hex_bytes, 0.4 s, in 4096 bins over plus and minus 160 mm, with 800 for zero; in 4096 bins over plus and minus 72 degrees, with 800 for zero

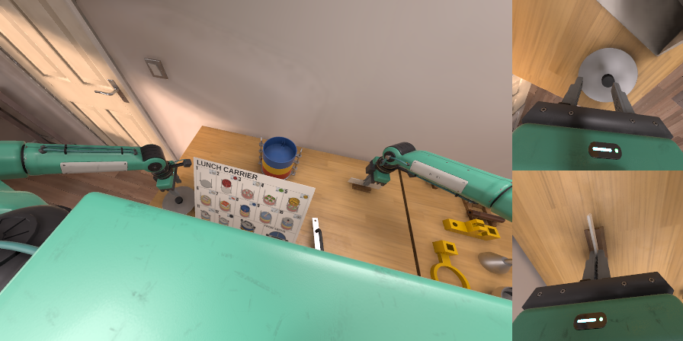R 505 685 377, 0 100 0, -29 0 -96, 3. L -339 658 336, 0 100 0, 13 0 -99, 54. Base. Camera 739, 0 84 54, 100 0 0

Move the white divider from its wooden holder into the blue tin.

5A380D5B080280192CFF476694D8FE8008027F382D800800800
